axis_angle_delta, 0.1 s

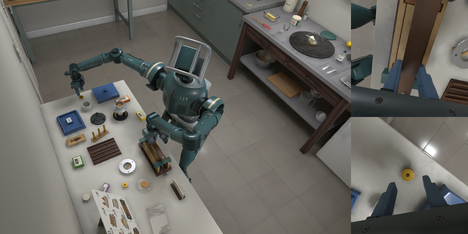R 318 -703 65, -1 0 -100, -87 -49 1, 47. L 307 5 136, 0 1 -100, 94 -33 0, 27. Base. Camera 981 613 1449, -53 -37 -76, -64 76 9

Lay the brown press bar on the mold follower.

right position: 0.0 0.0 0.0
left position: 0.0 0.0 -0.5; rotation: -0.92 0.39 -0.05 0.4; gripper: 1.5
base: 0.0 0.0 0.0
